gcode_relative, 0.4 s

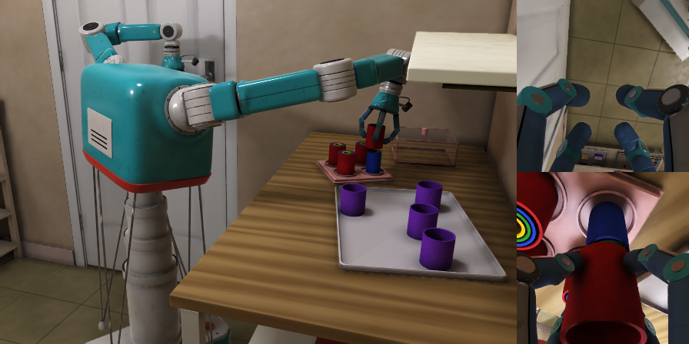R 524 -414 118, -29 4 -96, -75 -63 20, 44, tips 0 -29 123, 29 0 123, 0 29 122, -29 0 122. L 302 385 161, -1 0 -100, 0 -100 0, 31, tips 0 23 123, 22 0 123, 0 -22 123, -22 0 123. Base. Camera -526 -1283 474, 56 76 -33, 81 -59 1

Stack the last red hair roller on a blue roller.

T1 G91 G1 X-0.5 Y-3.0 Z-8.5 A-0.2 B-1.8 C0.0 S29.7
T1 M100 (thumb) 0.0 -1.1 0.3
T1 M100 (index) 2.8 -1.0 0.8
T1 M100 (middle) 0.0 1.9 1.6
T1 M100 (ring) -1.4 -1.0 1.2
T2 G91 G1 X0.0 Y0.0 Z0.0 A0.0 B0.0 C0.0 S31.9
